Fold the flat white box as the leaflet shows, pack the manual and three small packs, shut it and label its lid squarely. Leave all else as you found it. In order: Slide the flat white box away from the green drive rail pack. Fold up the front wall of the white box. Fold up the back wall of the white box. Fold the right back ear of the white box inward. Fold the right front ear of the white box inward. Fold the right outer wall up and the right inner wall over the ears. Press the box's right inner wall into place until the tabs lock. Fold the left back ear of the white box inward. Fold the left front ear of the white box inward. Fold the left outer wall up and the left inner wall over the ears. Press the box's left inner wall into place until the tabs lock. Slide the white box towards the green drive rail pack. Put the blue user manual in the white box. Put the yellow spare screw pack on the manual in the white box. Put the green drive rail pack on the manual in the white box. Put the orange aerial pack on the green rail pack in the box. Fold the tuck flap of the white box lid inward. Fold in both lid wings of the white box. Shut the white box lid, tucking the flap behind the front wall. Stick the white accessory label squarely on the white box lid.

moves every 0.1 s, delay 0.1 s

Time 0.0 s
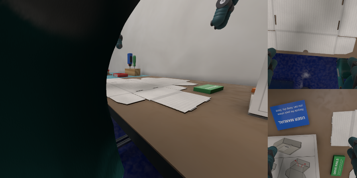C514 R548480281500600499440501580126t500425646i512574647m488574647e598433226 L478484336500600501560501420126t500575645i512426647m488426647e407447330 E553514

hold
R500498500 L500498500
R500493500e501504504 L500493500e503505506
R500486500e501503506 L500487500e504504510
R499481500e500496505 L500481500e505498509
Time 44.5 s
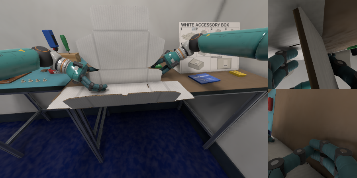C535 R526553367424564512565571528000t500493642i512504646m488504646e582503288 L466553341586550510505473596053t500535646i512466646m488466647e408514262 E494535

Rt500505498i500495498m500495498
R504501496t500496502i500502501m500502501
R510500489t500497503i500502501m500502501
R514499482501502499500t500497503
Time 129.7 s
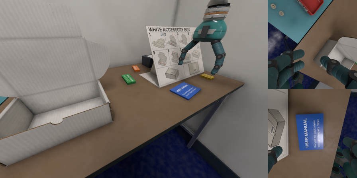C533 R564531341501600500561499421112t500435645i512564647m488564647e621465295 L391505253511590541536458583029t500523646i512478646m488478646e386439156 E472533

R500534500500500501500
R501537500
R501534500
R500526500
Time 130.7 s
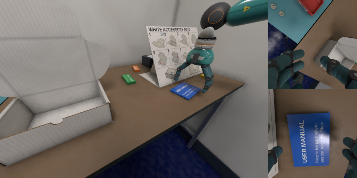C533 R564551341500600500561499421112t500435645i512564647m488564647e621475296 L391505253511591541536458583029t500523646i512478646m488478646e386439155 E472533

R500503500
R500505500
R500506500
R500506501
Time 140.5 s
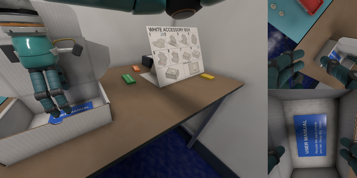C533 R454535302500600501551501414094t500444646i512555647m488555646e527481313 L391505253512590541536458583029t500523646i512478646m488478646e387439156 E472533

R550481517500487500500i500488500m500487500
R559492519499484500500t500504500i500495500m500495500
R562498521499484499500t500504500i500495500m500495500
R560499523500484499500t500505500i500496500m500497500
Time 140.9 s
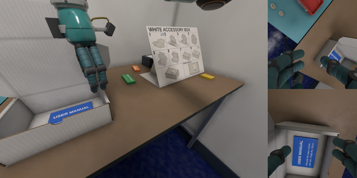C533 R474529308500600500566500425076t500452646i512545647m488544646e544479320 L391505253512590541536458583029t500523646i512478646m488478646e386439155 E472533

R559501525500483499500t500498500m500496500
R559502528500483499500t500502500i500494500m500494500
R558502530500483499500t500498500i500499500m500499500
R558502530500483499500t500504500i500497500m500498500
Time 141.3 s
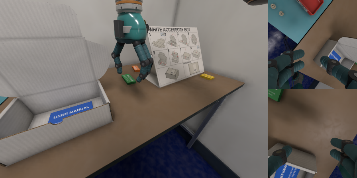C533 R501530320500600501583500444069t500454646i512540647m488540646e572477321 L391505253512590541536458583029t500523646i512478646m488478646e386439155 E472533

R557502530500484499500i500502500m500502500
R557502530500484499500
R558502530500483499500
R558502530500483500500
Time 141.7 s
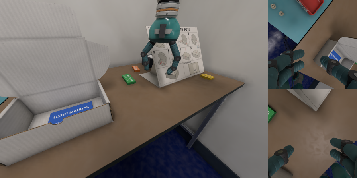C533 R526530333500600500594500466067t500457646i512541647m488541646e595471314 L391505253512590541536458583029t500523646i512478646m488478646e386439155 E472533

R558502530500483500500
R557502530500483499500
R557502530500483499500
R558502530500483499500
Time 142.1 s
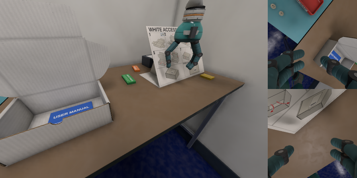C533 R555531348500600500600500494067t500457646i512541647m488541646e613463303 L391505253512590541536458583029t500523646i512478646m488478646e386439156 E472533

R557502529500483500500
R557502529500482500500
R558502529500482499500
R558502530500483499500
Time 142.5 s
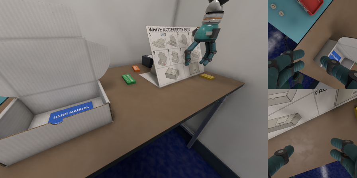C533 R577532360500600500599500517067t500457646i512541647m488541646e618461299 L391505253511590541536458583029t500523646i512478646m488478646e386439156 E472533

R557503530500483499500
R556504529500483500500
R552506526500485500500
R544512523500487499500
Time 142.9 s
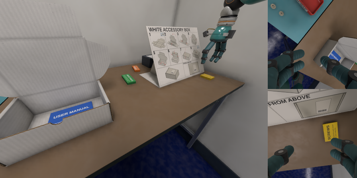C533 R603533373499600500591501540067t500457646i512541647m488541646e617464299 L391505253511590541536458583029t500523646i512478646m488478646e386439155 E472533

R528525515500491499500
R513535507500495499500
R504534503
R501527501
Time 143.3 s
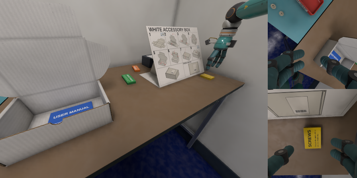C533 R613545378500600500586500551067t500457646i512541647m488541646e611473304 L391505253511591541536458583029t500523646i512478646m488478646e386439155 E472533

R500515500
hold
R500500500
hold
R500501500
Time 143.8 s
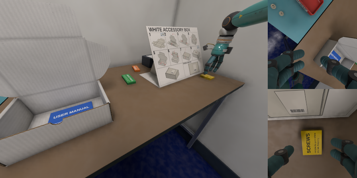C533 R613550378500600500586500551067t500457646i512541647m488541646e610477305 L391505253511590541536458583029t500523646i512478646m488478646e386439156 E472533

R499509500
R498517501
R498519501
R499515501
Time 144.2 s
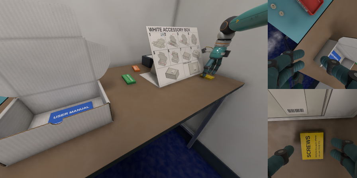C533 R613555379500600500586500551067t500457646i512541647m488541646e609479306 L391505253511591541536458583029t500523646i512478646m488478646e386439156 E472533

R500508500
hold
hold
R500501500500501500500t500504500i500496500m500496500
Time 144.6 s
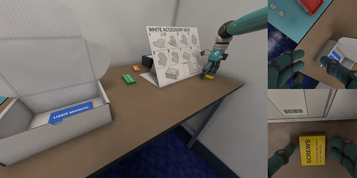C533 R613558379500600500586499551067t500457646i512542647m488541646e607481306 L391505253511590541536458583029t500523646i512478646m488478646e386439156 E472533

Rt500512500i500488500m500488500
R500501500500500500500m500488500
Rt500512500i500488500m500488500
Rt500502499i500499500m500499500
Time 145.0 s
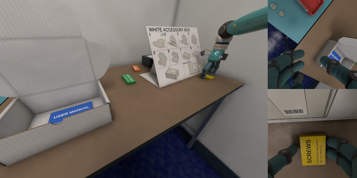C533 R613558379500600500587500550050t500465646i512532647m488531647e608481306 L391505253511590541536458583029t500523646i512478646m488478646e386439156 E472533

Rt500506499i500497500m500497500
Rt500510498i500495499m500495499
R501501500t500511498i500494499m500493499
Ri500494499
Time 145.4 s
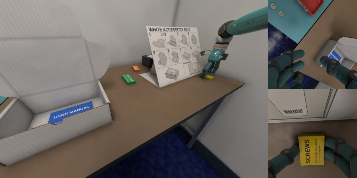C533 R613558379500600500587500550042t500470645i512529646m488528646e607481306 L391505253511591541536458583029t500523646i512478646m488478646e386439156 E472533

Rt500508498i500493498m500492498
hold
Ri500493499
hold
hold
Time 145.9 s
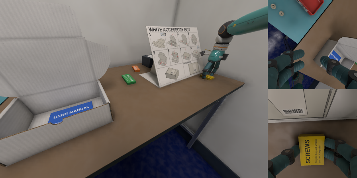C533 R613558379500600500587499550041t500470645i512528646m488527646e608481306 L391505253511591541536458583029t500523646i512478646m488478646e386439156 E472533

hold
hold
R500492500
R500481500
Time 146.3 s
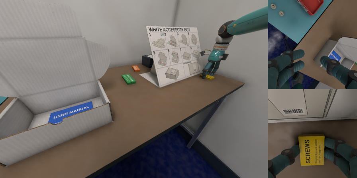C533 R613558378501600500587499550041t500470645i512528646m488527646e608481306 L391505253511591541536458583029t500523646i512478646m488478646e386439156 E472533

R500467501
R499459500
R495456498500501500500
R489460494500504500500
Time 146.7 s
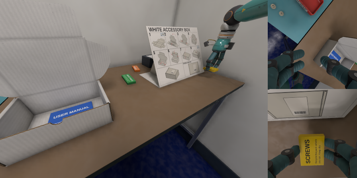C533 R612540378501600501587499550041t500470645i512528646m488527646e612471304 L391505253511590541536458583029t500523646i512478646m488478646e386439155 E472533

R474472487500508501500
R459485479500513501500
R448494473500516500500
R442497470500518500500
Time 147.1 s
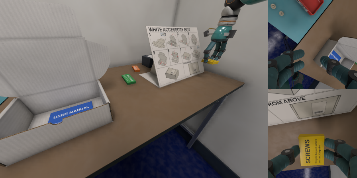C533 R599532371500600501593499536041t500470645i512528646m488527646e617465300 L391505253511591541536458583029t500523646i512478646m488478646e386439155 E472533

R439498469499519501500e500490499
R439498469500519501500e497494502
R439498469500519501500
R440498468500519501500
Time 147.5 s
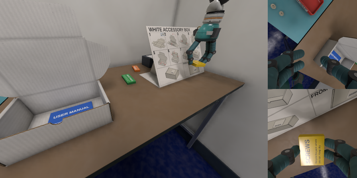C533 R572532357501600501600499509041t500470645i512528646m488527646e618460299 L391505253511590541536458583029t500523646i512478646m488478646e386439155 E472533

R439498469500519501500
R440498469499519501500
R440498469499520501500
R440498469500520501500
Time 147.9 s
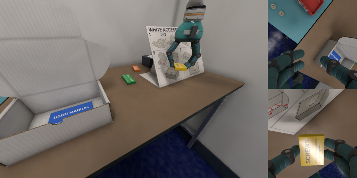C533 R543531342500600500597500477041t500470645i512528646m488527646e608467307 L391505253511591541536458583029t500523646i512478646m488478646e386440155 E472533

R439499468500519501500
R439499468500519500500
R440498469499519500500e451513521
R440498469499519501500e448510518
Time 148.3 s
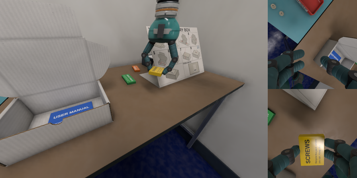C533 R519530329500600500589500454041t500470645i512528646m488527646e595473314 L391505253511591541536458583029t500523646i512478646m488478646e386440155 E472533

R440498469500519501500
R440499468500519501500
R438498470500520501500
R438499474500519500500
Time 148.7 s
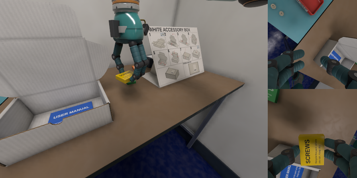C533 R489529314500600500569500428041t500470645i512528646m488527646e563478321 L391505253511591541536458583029t500523646i512478646m488478646e386440155 E472533

R439501479500518500500
R443506484500517501500
R458517490500512501500
R476528495500507501500
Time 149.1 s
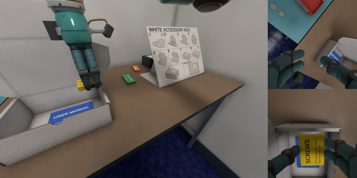C533 R467531307500600500552500414041t500470645i512528646m488527646e542480319 L391505253511591541536458583029t500523646i512478646m488478646e386440155 E472533

R491535499
R498537501
R500535501
R500530501
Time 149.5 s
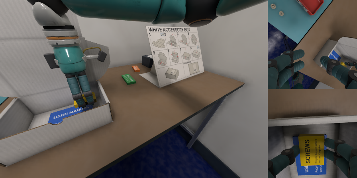C533 R463548307500600500548500412041t500470645i512528646m488527646e537489315 L391505253511591541536458583029t500523646i512478646m488478646e386440155 E472533

R500522500
R500514500t500506499i500495499m500495499
R500507500500500500500t500502500i500498500m500498500
Rt500499500i500501500m500501500
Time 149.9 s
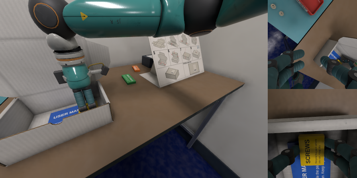C533 R463555307500600500548500412041t500470645i512528646m488527646e537492314 L391505253511591541536458583029t500523646i512478646m488478646e386440155 E472533

Rt500498500i500502500m500502500
Rt500497500i500504500m500504500
Rt500496500i500505500m500504500
Rt500494500i500507500m500507500
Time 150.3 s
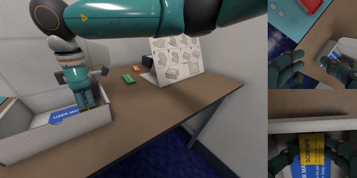C533 R463555307500600500548500412048t500466645i512532647m488531646e537492314 L391505253511591541536458583029t500523646i512478646m488478646e386440155 E472533

Rt500496500
hold
Rt500499500
hold
Rm500501500
hold
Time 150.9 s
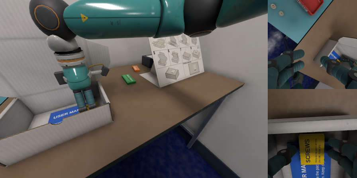C533 R463555307500600500548500412057t500462645i512537647m488536646e537492314 L391505253511591541536458583029t500523646i512478646m488478646e386440155 E472533

hold
R500488500
R500474500
R500458500
R503449501500499500500t500496500i500504500m500504500
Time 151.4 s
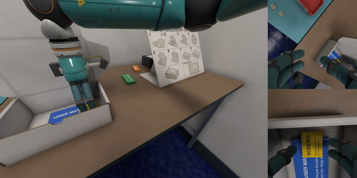C533 R463547307500600500548500412057t500462645i512537647m488537646e537490315 L391505253511591541536458583029t500523646i512478646m488478646e386440155 E472533

R520454505500491500500t500493500i500507500m500507500
R539468510499483499500t500493500
R553483516499477499500
R559494521500473500500m500502500
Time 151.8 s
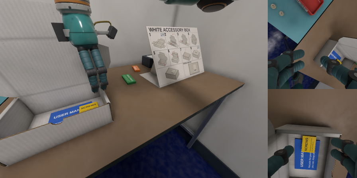C533 R478529311500600500567500426070t500456645i512543647m488543646e551479321 L391505253512590541536458583029t500523646i512478646m488478646e386440155 E472533

R559501526500472499500
R556502531500472499500
R547503539500470499500
R535504547500468499500
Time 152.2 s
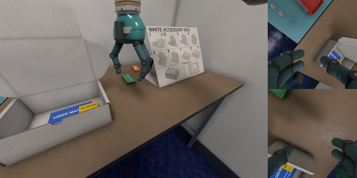C533 R502530325500600500592500461071t500455645i512543647m488543646e576476320 L391505253512590541536458583029t500523646i512478646m488478646e386440155 E472533

R510505554500468499500
R488506558500470500500
R476506558500471500500
R475506557500473499500
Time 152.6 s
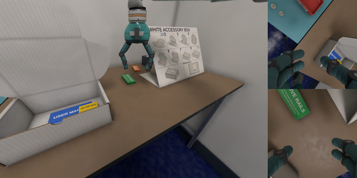C533 R502532346500600499600500500072t500455645i512543647m488543646e574475321 L391505253511591541536458583029t500523646i512478646m488478646e386440155 E472533

R477508551501476499500
R479511544501479500500
R484520531501484500500
R491533517501490500500
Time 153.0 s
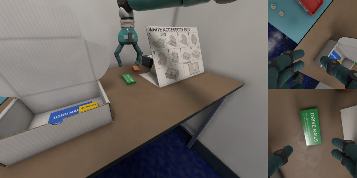C533 R492538369500600499593500536072t500455645i512543647m488543646e549477321 L391505253511591541536458583029t500523646i512478646m488478646e386440155 E472533

R496537507
R498531502
R498519500
hold
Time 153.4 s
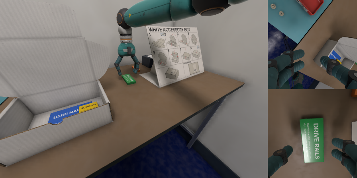C533 R491550371500600499592500539072t500455645i512543647m488543646e544482319 L391505253511591541536458583029t500523646i512478646m488478646e386440155 E472533

hold
R500500500
hold
R500505500500499500500
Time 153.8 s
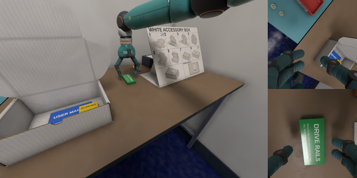C533 R491551371500600500592500539072t500455645i512543647m488543646e544483319 L391505253511590541536458583029t500523646i512478646m488478646e386440155 E472533

R499512501
R499516501501499500500
R500515500
R500510500
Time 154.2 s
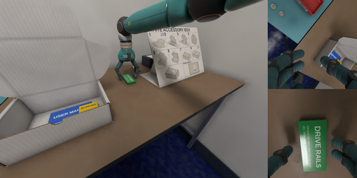C533 R491556371500600501592500540072t500455645i512543647m488543646e542485318 L391505253511591541536458583029t500523646i512478646m488478646e386440155 E472533

R500505500
hold
Rt500501500i500499500m500499500
Rt500509500i500491500m500491500
Rt500512500i500488500m500488500
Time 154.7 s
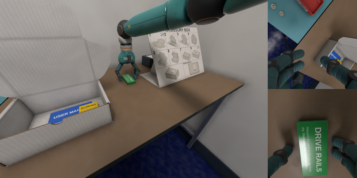C533 R491558371500600501592499540071t500455645i512543647m488543646e541486317 L391505253511590541536458583029t500523646i512478646m488478646e386440155 E472533

Rt500512500i500488500m500488500
Rt500511500i500489500m500490500
Rt500504500i500498500m500497500
Rt500507499i500496499m500496499
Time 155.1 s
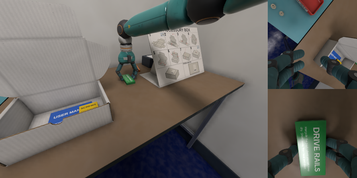C533 R491558371500600501592500540047t500467646i512531646m488530646e542486317 L391505253511591541536458583029t500523646i512478646m488478646e386440155 E472533

Rt500509498i500495499m500494499
hold
Rt500510498i500493499m500493499
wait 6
R500491500
R500480500
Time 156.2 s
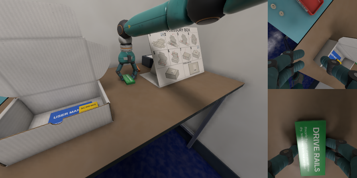C533 R491558371500600500592500540046t500467645i512530646m488530646e542486317 L391505253511591541536458583029t500523646i512478646m488478646e386440155 E472533

R499467500
R500460499
R501457496499502500500
R505460490499504500500
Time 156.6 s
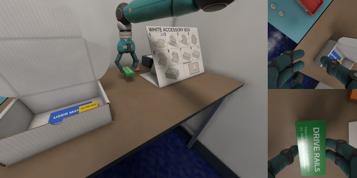C533 R491543371500600501592500540045t500468645i512530646m488530646e545480320 L391505253511590541536458583029t500523646i512478646m488478646e386439155 E472533

R511472477500509500500
R517484465500514501500
R521492455500517501500
R524495448499520500500
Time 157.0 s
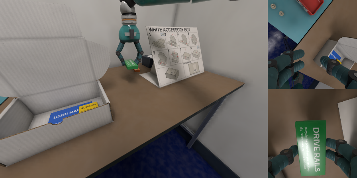C533 R497532359500600501597500525045t500468645i512530646m488530646e559474322 L391505253512590541536458583029t500523646i512478646m488478646e386440155 E472533

R525497442499522500500
R524497439499524500500
R510497441499525500500
R482497447499526501500
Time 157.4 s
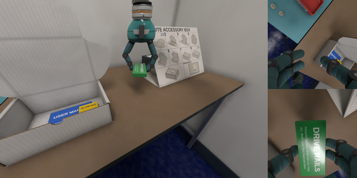C533 R507530333500600501600500491045t500468645i512530646m488530646e579474320 L391505253512590541536458583029t500523646i512478646m488478646e386440155 E472533

R457497454499526501500
R444498460498525500500
R441498466498524500500
R439498470499523500500
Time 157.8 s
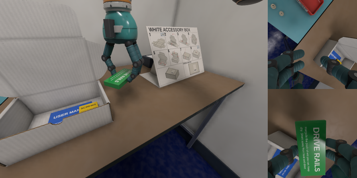C533 R488529314500600500589500454045t500468645i512530646m488530646e566476321 L391505253511591541536458583029t500523646i512478646m488478646e386440155 E472533

R438499473500523500500
R437500474500524501500
R439501475500523501500
R443504477500521500500
